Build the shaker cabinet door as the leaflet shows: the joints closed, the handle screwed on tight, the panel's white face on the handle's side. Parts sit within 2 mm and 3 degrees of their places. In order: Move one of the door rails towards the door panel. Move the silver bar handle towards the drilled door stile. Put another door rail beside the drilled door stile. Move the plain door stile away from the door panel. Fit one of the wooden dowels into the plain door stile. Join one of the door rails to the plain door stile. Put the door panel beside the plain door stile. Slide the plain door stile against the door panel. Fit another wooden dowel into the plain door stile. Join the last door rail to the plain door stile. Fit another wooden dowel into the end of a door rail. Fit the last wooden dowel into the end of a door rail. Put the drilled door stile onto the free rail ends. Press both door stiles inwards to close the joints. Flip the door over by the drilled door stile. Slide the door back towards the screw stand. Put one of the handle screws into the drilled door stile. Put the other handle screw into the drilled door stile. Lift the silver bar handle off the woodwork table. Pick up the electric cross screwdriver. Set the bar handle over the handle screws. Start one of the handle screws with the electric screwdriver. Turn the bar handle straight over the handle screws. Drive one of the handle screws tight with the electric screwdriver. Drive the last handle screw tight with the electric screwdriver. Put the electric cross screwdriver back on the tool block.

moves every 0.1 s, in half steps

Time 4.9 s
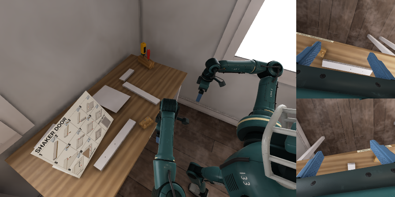C549 R582664400501600500454500411110e657613398 L520668337500600500454500411110e515628264

hold
R500496500 L500496500
R500486500e500486500 L500486500e500486500
R500474500e500472500 L500474500e500472500
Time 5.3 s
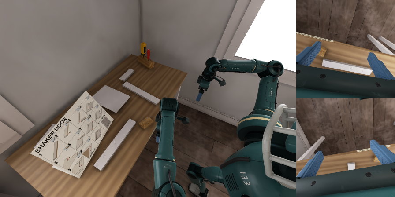C549 R582662400501600500454500411110e657612398 L520666337500600499454500411110e515627264

R500460500e500460500 L500460500e500460500
R500452500e500456500 L500452500e502456501
R500448500e501454498 L500448500e502452501
R500450500e501454498 L500450500e502454501
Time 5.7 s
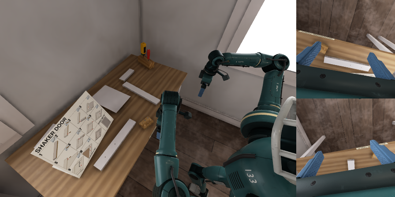C549 R582651400501600500454500411110e657603398 L520655337500600500454500411110e515618264

R500456500e500456500 L500456500e500458500
R500458500e500458500 L500458500e500458500
R500462500e500460500 L500462500e500460500
R500460500e500460500 L500460500e500460500
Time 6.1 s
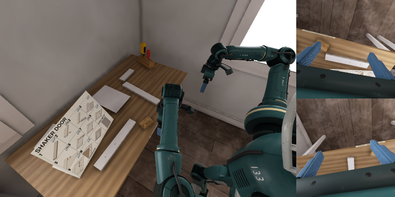C549 R583643400501600500454500411110e657594397 L520647337500600500454500411110e515609264

R500460500e500458500 L500460500e500460500
R500460500e500460500 L500460500e500460500
R500462500e500462500 L500462500e500460500
R500462500e500462500 L500462500e500460500
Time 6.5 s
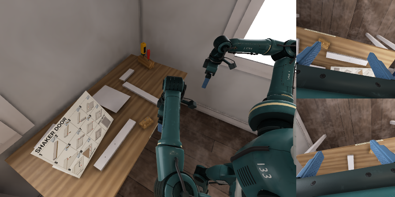C549 R582634400501600500454500411110e657585397 L520638337500600499454500411110e515600264

R500462500e500462500 L500462500e500462500
R500464500e500462500 L500464500e498464499
R500468500e501462503 L500468500e498464499
R500478500e500470504 L500478500e496470499
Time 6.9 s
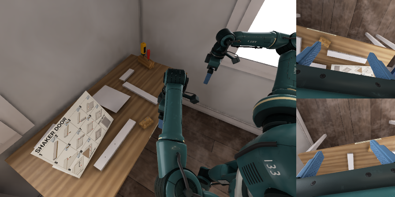C549 R582627400501600500454500411110e657577398 L520631337500600500454500411110e515592264

hold
hold
hold
hold
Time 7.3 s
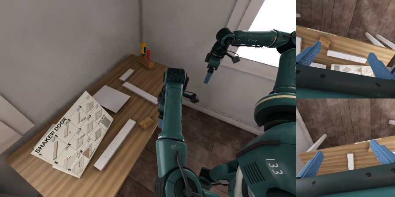C549 R582627400501600500454500411110e657575398 L520631337500600499454500411110e514591264

hold
hold
R499500502500502500500
R500504506497508501500
R501510513496518500500e503498497
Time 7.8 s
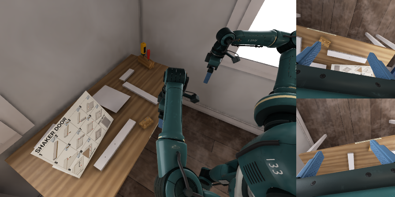C549 R582627401501600499452500412110e657575398 L520630337500600500454500411110e514591264

R502516522493528502500e504494495
R503520531493536502500e504494495
R507526539491544501500e505498498
R510530547491552501500e506498496 L500500500
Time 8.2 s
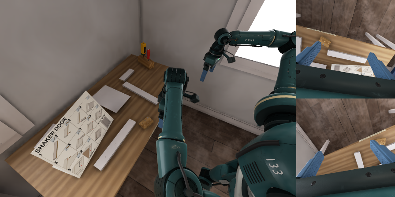C549 R583631407499600494431495428110e658575397 L520630337500600500454500411110e514591264

R516534555491560501500e508496495
R525536565493568502500e509496493
R534538575493574502500e512494492
R543542584495580502500e512494492
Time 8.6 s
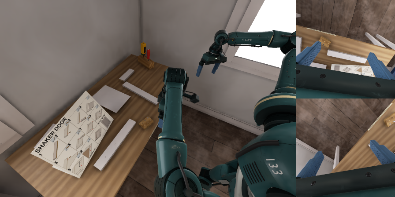C549 R588639420494599489405491469110e660574396 L520630337500600500454500411110e514591264

R556542591497584501500e512494492
R571542597499588502500e514496490
R584540600502590501500e517496489
R600536599504592500500e515494489
